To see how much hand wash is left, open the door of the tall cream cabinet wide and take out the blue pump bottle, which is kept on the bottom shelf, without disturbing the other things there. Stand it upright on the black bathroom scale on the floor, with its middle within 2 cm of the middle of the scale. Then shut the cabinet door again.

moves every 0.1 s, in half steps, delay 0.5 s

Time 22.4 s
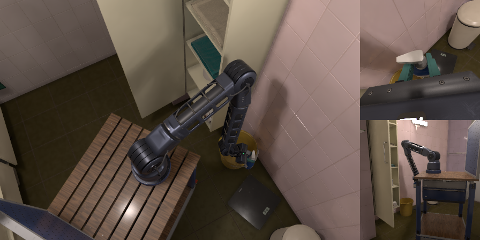C568 R600933357576564489485500401030e562780404

R535634443500506500500
R532634445500506500500
R532634447500506500500
R532634447500506500500
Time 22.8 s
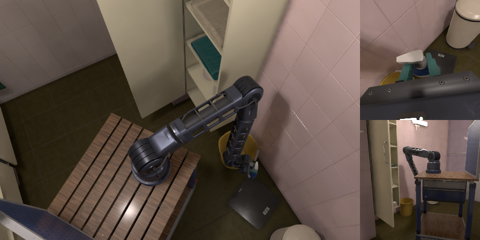C568 R608957345576564486482500402030e571802398

R531636449500506500500
R529638450500506502500
R527638452500506502500
R526638454500506500500
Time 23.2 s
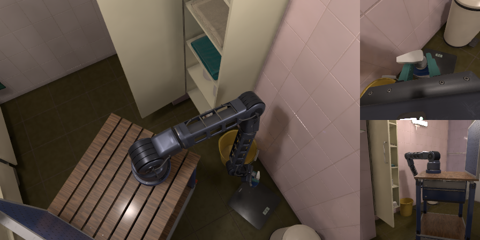C568 R614979336575564484479500402030e576825390

R524638456500506500500
R523636459500506500500
R520630465
R515612474500504500500
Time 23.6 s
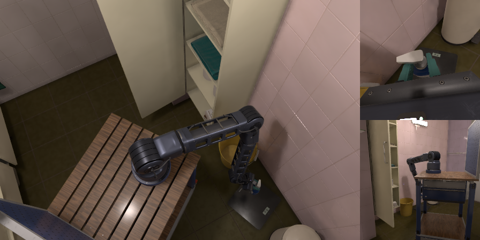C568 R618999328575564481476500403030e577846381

R509590483
R503556492
R501528496
hold
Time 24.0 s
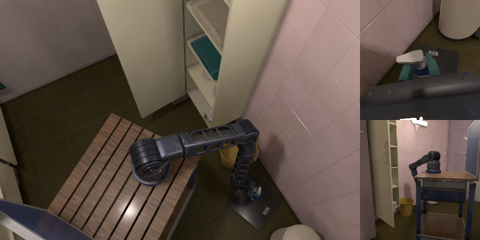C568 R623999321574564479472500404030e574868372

hold
hold
hold
Re510492477
